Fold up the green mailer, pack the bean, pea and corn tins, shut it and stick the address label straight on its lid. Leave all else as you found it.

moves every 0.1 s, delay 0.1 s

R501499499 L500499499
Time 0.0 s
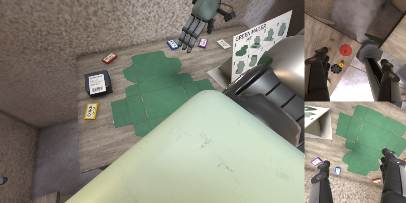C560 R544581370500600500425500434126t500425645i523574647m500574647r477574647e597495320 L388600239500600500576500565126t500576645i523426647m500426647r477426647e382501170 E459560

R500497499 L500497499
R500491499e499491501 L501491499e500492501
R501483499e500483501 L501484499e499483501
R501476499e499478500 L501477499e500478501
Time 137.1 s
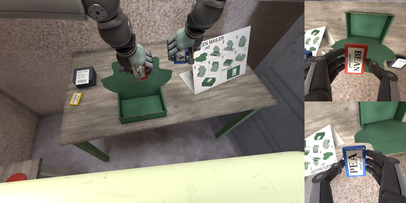C558 R529593368491591541401495490049t500466644i523533646m500533646r477533646e601515311 L488605348512594531402517486049t500534645i523467647m500467646r477467647e410519308 E494558

L498563502487499505500
L498562501487499505500
L498560500488500504500
L498562501488500504500r500508498
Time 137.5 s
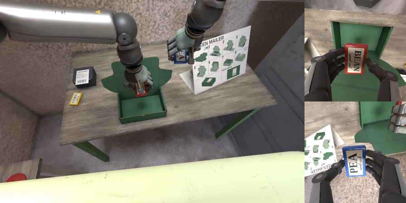C559 R529593368491591541401495490049t500466644i523533646m500533646r477533646e601515311 L487630349505599514402508483049t500534645i523467647m500467646r477467647e417530313 E494558

L498560501488500504500e531536510
L498552500493500503500e526530505
L498544499
L499542498
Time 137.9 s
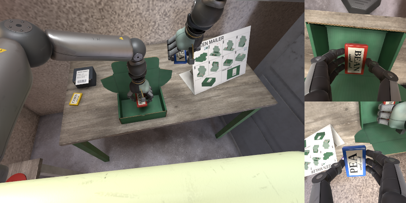C559 R529593367491591541401495490049t500466644i523533646m500533646r477533646e601515311 L486658349500600500402500483049t500534645i523467647m500467646r477467646e430549316 E494558

L498539499
L499530499
L499520499
L499514500
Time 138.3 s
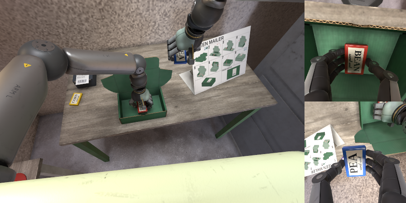C559 R529593368491591541401495490049t500466644i523533646m500533646r477533646e601515311 L487672349500600500402500482049t500534645i523467647m500467646r477467646e433559316 E494558

Rt500512498i500492499m500492499 L499512499
L499506498
hold
hold
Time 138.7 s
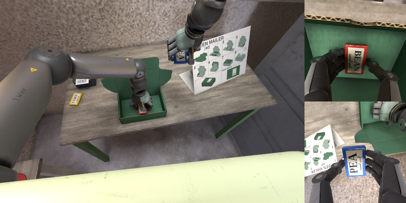C559 R529593368491591541401495490049t500465645i523533646m500532646r477532646e601515311 L487675349500600500402500482049t500534645i523467647m500467646r477467646e434561316 E494558

Lt500494499i500504499m500504499r500504499
Lt500499500i500501500m500501500r500501500
Lt500501500i500499500m500499500r500499500
hold
Lt500501500i500498500m500498500r500499500
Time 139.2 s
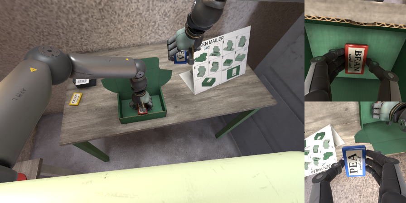C559 R529593368491591541401495490049t500465645i523532646m500532646r477532646e601515311 L487675349500600500402500482051t500535645i523466647m500466646r477466646e433561316 E494558

Lr500498500
Lt500505500i500495500m500495500r500495500
Lt500509500i500493500m500493500r500492500
Lt500507500r500494500
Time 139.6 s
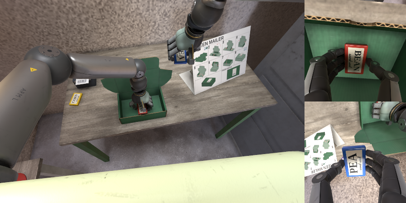C559 R529593368491591541401495490049t500465645i523532646m500532646r477532646e601515311 L487675349500600500402500482056t500538645i523463647m500463646r477463646e433561316 E494558

hold
hold
hold
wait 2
L500491499t500501500i500499500m500499500r500499500
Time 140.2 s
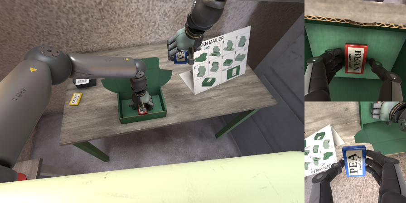C559 R529593368491591541401495490049t500465645i523532646m500532646r477532646e601515311 L487675349500600500402500482067t500543645i523458647m500458646r477459646e433561316 E494558

L500475499e497483503
L499463499t500502500i500498500m500498500r500498500e493475503
L499460499e493475502
L500460499t500502500r500498500
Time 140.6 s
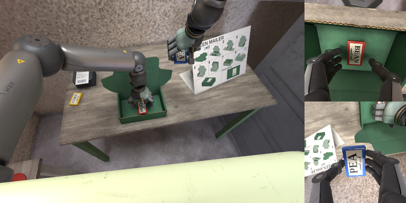C559 R529593368491591541401495490049t500465645i523532646m500532646r477532646e601515311 L486663349500600501402500482069t500544645i523457647m500457646r477458646e431554316 E494558

L499461498
R492508496498500499500 L490460497501500500500t500502500i500498500m500498500r500498500
R478525490494499498500 L473460495504501499500
R466538486492498498500 L459462493506502498500t500502500i500498500m500498500r500498500e451472486
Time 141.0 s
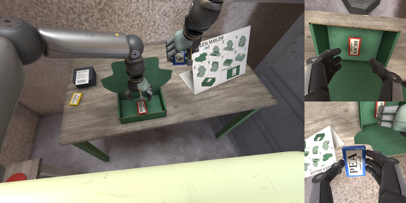C558 R526596367492592539401495490049t500465645i523532646m500532646r477532646e599515312 L483646349500600502401501483072t500546645i523456647m500456646r477456646e425544316 E494558

R462542486491498498500 L452464492507502498500
R465540486491498497500 L451471491505502499500i500499500m500499500
R468540485491498497500e460519518 L450478491503503500500
R468542485491498498500e458521516 L447486491502503501500
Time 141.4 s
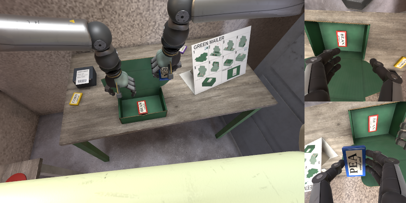C559 R510617360495597523401498487049t500465645i523532646m500532646r477532646e580524323 L461631346503599512401505487074t500547645i523455647m500455646r477455646e398531305 E494558

R467541486492498498500e457525514 L445493491501503502500
R468540486492498498500e459525510 L445498492500503502500
R467541486491498498500 L443499493500502502500
R467541486491498498500 L443500495500503502500e471500471
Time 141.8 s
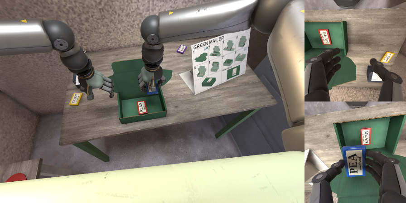C559 R495636354498600510401500484049t500465645i523532646m500532646r477532646e561535328 L435629343501599513400502491074t500547645i523455647m500455646r477455646e380530291 E494558

R467540486492498498500 L445499501500503502500
R476542489494499499500 L447499509500503502500
R490547494 L448499517500504503500
R500545498 L452501524499504503500
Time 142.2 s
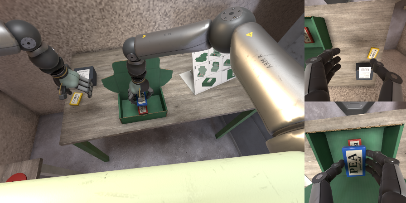C558 R485656350500600500402500483049t500465645i523532646m500532646r477532646e547550328 L411630348499599513400500497074t500547645i523455647m500455646r477455646e373531282 E494558

R503536500500500500500 L456506529499504503500e508502511
R503527500 L460516529498504502500e514505519
R501520499 L463528526496504501500e519516526
R501512498 L469538522494503499500e524531531
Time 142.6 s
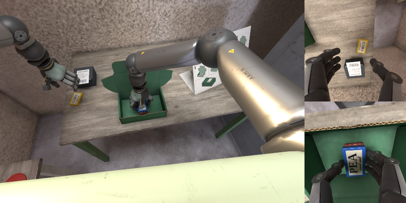C558 R485670350501600500402500483049t500465645i523532646m500532646r477532646e543558326 L392637360498600508400498503074t500547645i523455647m500455646r477455646e377534288 E494558

R501504499 L475544518493503498500
L482537512494502499500
L494515505
L500501500
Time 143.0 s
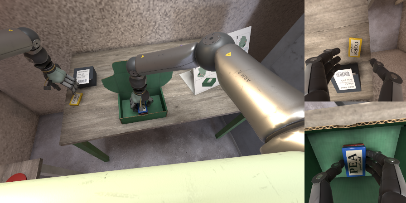C559 R485671349500600500402500483049t500465645i523532646m500532646r477532646e543559326 L385652366501600499400501506074t500547645i523455647m500455646r477455646e386545297 E494558

hold
hold
R500499499
hold
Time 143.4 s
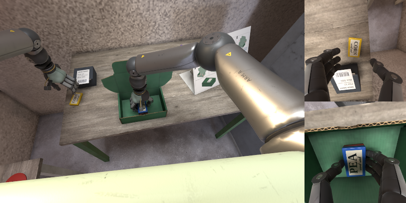C558 R485671350500600500402500483049t500465645i523532646m500532646r477532646e543559326 L385652366500600500400500506074t500547645i523455647m500455646r477455646e387546298 E494558

R502500500 L503500499
hold
hold
L502498499
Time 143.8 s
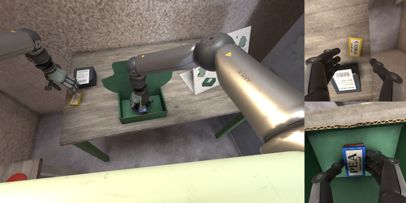C559 R485671350500600500402500483049t500465645i523532646m500532646r477532646e543559326 L385652366500600500400500506074t500547645i523455647m500455646r477455646e387546298 E494558

hold
Rt500510499i500495499m500495499r500495499 L501501499t500499500i500501500m500501500r500501500
Rt500504500i500498500m500498500r500498500 L501514498500501500500
Rt500499500i500501500m500501500r500501500 L501529498500502500500
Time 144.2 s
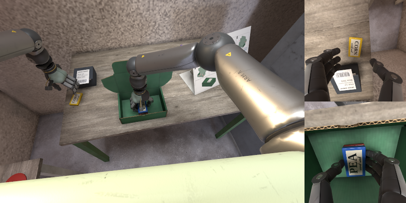C559 R485671350500600500402500483049t500465645i523532646m500532646r477532646e543559326 L385653367500600500400500506074t500547645i523455647m500455646r477455646e387546298 E494558

L500535498t500497500i500502500m500502500r500502500
R501497499t500501500 L501532499501501501500t500499500i500501500
R501480499t500501500 L501525499501501501500t500498500i500501500
R501460499t500499500i500501500m500501500r500501500 L501519498t500494500i500503500m500504500r500504500
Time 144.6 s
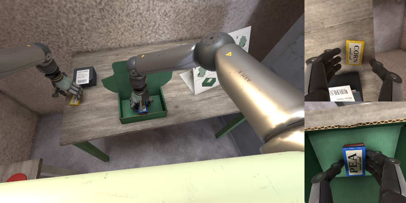C559 R485668350500600500402500483052t500463645i523534646m500534647r477533646e544557326 L385670366500600500400500509071t500545645i523456647m500457646r477457646e392557301 E494558

R501450499t500495500i500505500m500505500r500505500e508468504 L501515498t500500499i500501500m500501500r500501500
R503449499500498500500t500499500i500502500m500502500r500502500e508467503 L502515498t500496500i500503500m500503500r500503500
R515455504500487501500t500496500i500504500m500505500r500505500e520468503 L501509499t500499500i500501500m500501500r500501500
R529461511501473503500t500499500i500501500m500502500r500502500e535468502 Lt500495500i500504500m500505500r500505500
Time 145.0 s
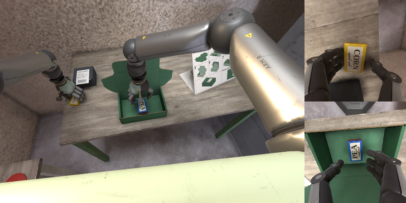C558 R488646351499600501403500474057t500461645i523536646m500536647r477536646e551542328 L385676366500600500400500509066t500542645i523458647m500459646r477459646e395562302 E494558

R536465513501467504500t500498500i500502500m500502500r500502500e539469499 Lt500495500i500505500m500505500r500505500
R537463514501466504500t500502500i500499500m500498500r500499500e539466495 Lt500495500i500505500m500505500r500505500
R537463514501466503500t500504500i500498500m500498500r500498500e537469492 Lt500495500i500505500m500505500r500505500
R534464514502466503500t500501500i500499500m500499500r500499500e532474491 Lt500495500i500505500m500505500r500505500
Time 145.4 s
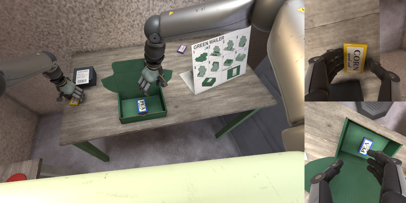C559 R503630357492600501429496430058t500461645i523537646m500537647r477537646e569528326 L385676366500600500400500509056t500538645i523463647m500464646r477464646e394562302 E494558

R533468518502465503500t500504500i500496500m500496500r500496500e527477490 Lt500495500i500505500m500505500r500505500
R531474522502465503500i500499500m500498500r500499500e519481491 Lt500495500i500505500m500505500r500505500
R529480526502465503500t500507499i500497500m500496500r500497500e509486494 Lt500501500i500505500m500499500r500500501
R525484530502465504500t500502500m500498500e500489497 Lt500496499i500501500m500501500r500501500
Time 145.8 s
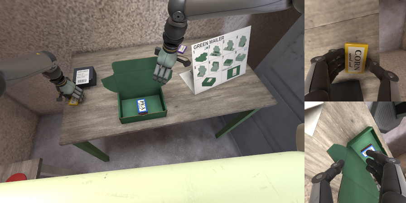C559 R516619367487599499474496404052t500465645i523535647m500535647r477535646e579519322 L385676366500600500400500509051t500536645i523467647m500467647r477467647e395563302 E494558

R523487532502465503500t500504500i500495500m500495500r500495500e494496500 Lt500490498i500503499m500504499r500504499
R521489531502467503500t500505500i500495500m500495500r500495500e490506504 L501499498t500484497i500505499m500507499r500507499
R514493520501478502500i500495500m500495500r500495500e491509505 Lt500486497i500506499
R505497506t500505500i500495500m500495500r500495500 Lt500486497i500507499m500507499r500507499
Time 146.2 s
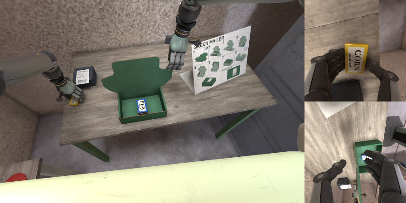C559 R524615379483598494518498402042t500469645i523530647m500530647r477530647e577519322 L385676366500600500400500509049t500534645i523467647m500467646r477467647e395562302 E494558

Rt500504500i500495500m500495500r500495500 Lm500508499
Ri500499500m500499500r500499500
Rt500507498i500497499m500497499r500497499
Rt500501500i500498500m500499500r500498500
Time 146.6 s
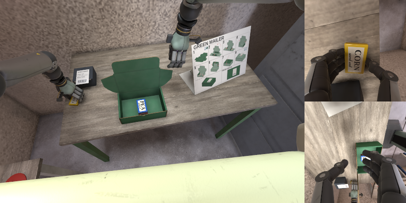C559 R524614379483598495519498402035t500473645i523527646m500526647r477527646e577519323 L385676366500600500400500509049t500534645i523467647m500467646r477467647e395562302 E494558

R501500498t500504499m500497500 L501498498
Rt500498501m500500501
R501500498
Rm500501500
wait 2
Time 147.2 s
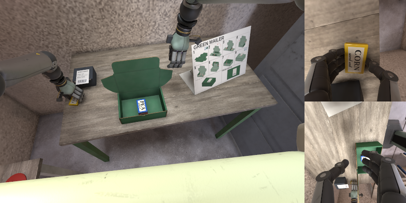C559 R524615379483598495519498402033t500474645i523525646m500525647r477525646e577519322 L385676366500600500400500509049t500534645i523467647m500467646r477467647e394562302 E494558

L504483493
L507468487
L508462486
L508462486499500499500
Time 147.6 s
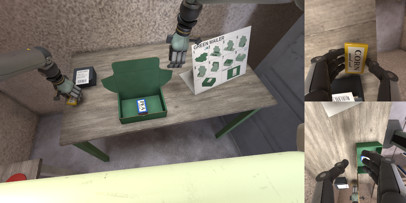C559 R524615379483598495519498402034t500474645i523525646m500525647r477525646e577519322 L386668363500600501400500509049t500534645i523467647m500467646r477467647e388556298 E494558

L508462487
L512466486
L527479480500497500500
L543491474500495500500
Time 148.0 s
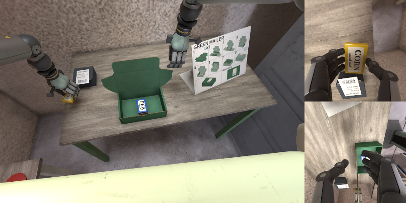C559 R524615379483598495519498402034t500474645i523525646m500525647r477525646e577519322 L393652356500600500400500507049t500534645i523467647m500467646r477467647e378545290 E494558

L552496472499494500500
L553497474499493500500e504499504
L556498479500494500500
L557497485500495499500
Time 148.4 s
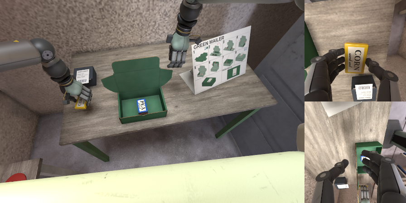C558 R524614379483598495519498402034t500474645i523525646m500525647r477525646e577519323 L416650345499600501400500498049t500534645i523467647m500467646r477467647e378544290 E494558

L558498492499495499500
L557498499500496500500
L558498503500497500500e536503530
L558497505500497500500e540501529
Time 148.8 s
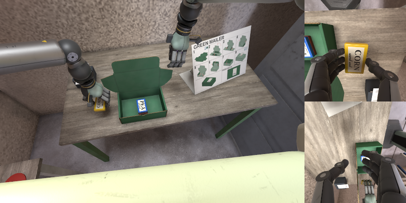C559 R524614379483598495519498402034t500474645i523525646m500525647r477525646e577519323 L438650343500600500400500492049t500534645i523467647m500467646r477467647e385546297 E494558

L556497506500497500500
L557498506500497499500
L558498507500497499500
L556498506500497500500
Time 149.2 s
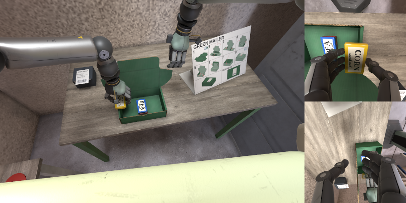C559 R524615379483598495519498402034t500474645i523525646m500525647r477525646e577519322 L463649346500600500401500487049t500534645i523467647m500467646r477467647e403548309 E494558

L556498506500497500500e554494517
L552501506501497500500e553494514
L530517504501498500500e535510507
L509535500e518524502
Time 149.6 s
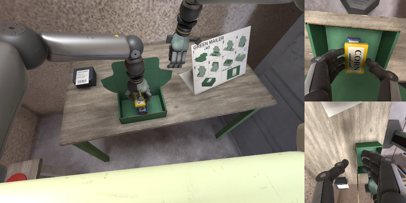C559 R524615379483598495519498402034t500474645i523525646m500525647r477525646e576519323 L487653349500600500402500482049t500534645i523467647m500467646r477467647e428549316 E494558

L498533500
L497526499
L498518499
L499513498
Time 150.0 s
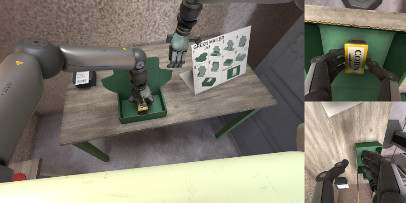C559 R524615379483598495519498402034t500474645i523525646m500525647r477525646e577519322 L487664349500600500402500482049t500534645i523467647m500467646r477467647e431556316 E494558

L500506498
hold
L499499499
hold
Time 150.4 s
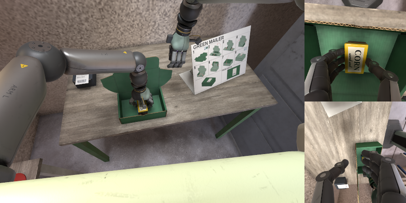C559 R524615379483598495519498402034t500474645i523525646m500525647r477525646e577519322 L487667349500600500402500482049t500534645i523467647m500467646r477467647e431558316 E494558

hold
hold
L499499499
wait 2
Lt500490498i500506499m500506499r500506499
L499499499t500497500i500502500m500502500r500502500
Lt500501500i500499500m500499500r500499500
hold
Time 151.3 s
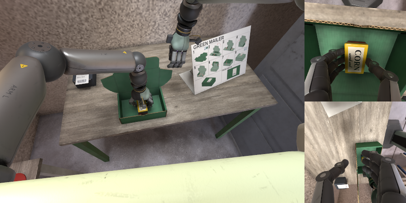C559 R524615379483598495519498402034t500474645i523525646m500525647r477525646e577519322 L487667349500600500402500482050t500535645i523466647m500467647r477467647e431558316 E494558

Lt500501500i500499500m500499500r500499500
Li500499500m500499500r500499500
Lt500503500i500497500m500497500r500497500
Lt500507500i500493500m500494500r500493500
Lt500508500i500493500m500493500r500493500
Lt500506500i500495500
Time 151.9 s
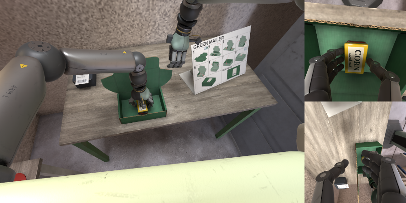C559 R524615379483598495519498402034t500474645i523525646m500525647r477525646e577519322 L487667349500600500402500482059t500539645i523462647m500462647r477462647e431558316 E494558

hold
hold
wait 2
L499497498t500501500i500499500m500499500r500498500
L499482498
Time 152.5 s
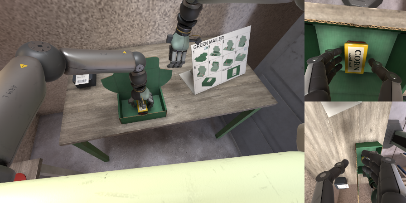C559 R524615379483598495519498402034t500474645i523525646m500525647r477525646e577519322 L487667349500600500402500482067t500543645i523458647m500458647r477459647e431558316 E494558

L500466499t500502500i500498500m500498500
L500458499i500498500m500498500r500498500
L497458498500502500500t500499500i500501500m500501500r500502500
L481459498501515499500t500496500i500502500m500502500r500502500
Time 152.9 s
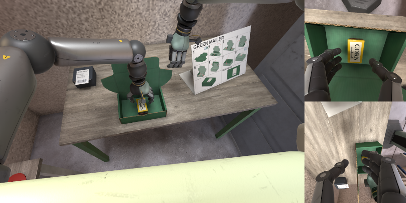C559 R524615379483598495519498402034t500474645i523525646m500525647r477525646e577519322 L486651349500600500401500484070t500545645i523457647m500457647r477457647e426549316 E494558

L463458499502528498500t500499500i500501500m500501500r500501500
L455459498502533497500t500496500i500504500m500504500r500504500
L454460498502534498500t500498500i500501500m500501500r500501500
L456461500502535498500t500493500i500504500m500504500r500504500
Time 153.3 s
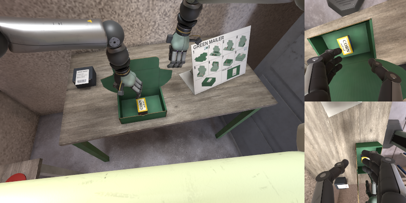C559 R524615379483598495519498402034t500474645i523525646m500525647r477525646e577519322 L471635349504600503403503524065t500542645i523459647m500459647r477459647e411538312 E494558

L460465502502535498500t500498500i500502500m500502500r500502500
L465473508503535497500t500495500i500505500m500505500r500505500e476479482
L468480513503535497500t500495500i500506500m500506500r500506500
L470485517503535497500i500509500m500509500r500509500
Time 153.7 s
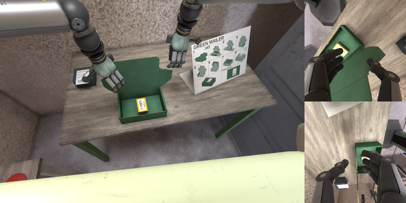C558 R524615379483598495519498402034t500474645i523525646m500525647r477525646e577519323 L453620353511599503434505575056t500537645i523464647m500464647r477464647e394525301 E494558

L472488520504536497500t500494500i500506500m500506500r500506500
L473488522504536497500t500495500i500505500m500505500r500505500
L475490519504533497500t500495500i500505500m500505500r500506500
L485493511503520498500t500495500i500505500m500505500
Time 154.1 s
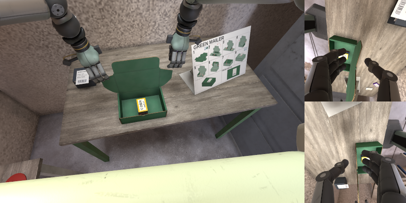C559 R524615379483598495519498402034t500474645i523525646m500525647r477525646e577519322 L441616362517598501481502598044t500532645i523470647m500470647r477470647e392522298 E494558

L496497502501507500500t500497500i500501500m500501500r500501500
Lt500495499i500502499m500502499r500502499
Lt500498500i500502500m500502500r500502500
Lt500497500i500502500m500501500
